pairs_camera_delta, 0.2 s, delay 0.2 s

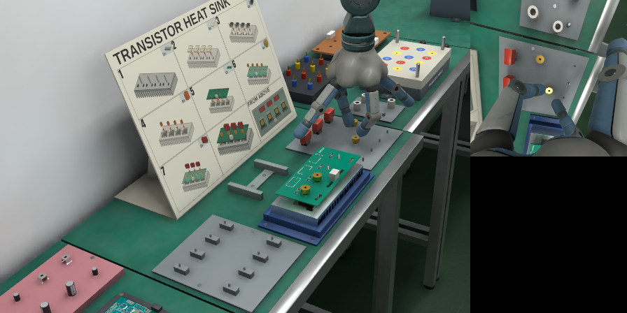R 233 -64 1265, 7 86 51, 42 44 -80, 23, tips 0 -21 158, 124 0 138, 0 21 157, -124 0 138. Camera 659, -6 -85 -51

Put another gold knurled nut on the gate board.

position x=+1 y=+2 z=+2 rotation rx=+0.1 ry=-2.0 rz=-1.1 grip=-1 thumb thumb_x=+0 thumb_y=+0 thumb_z=-1 index index_x=+0 index_y=+0 index_z=+0 middle middle_x=+0 middle_y=+0 middle_z=+0 ring ring_x=+0 ring_y=+0 ring_z=+0
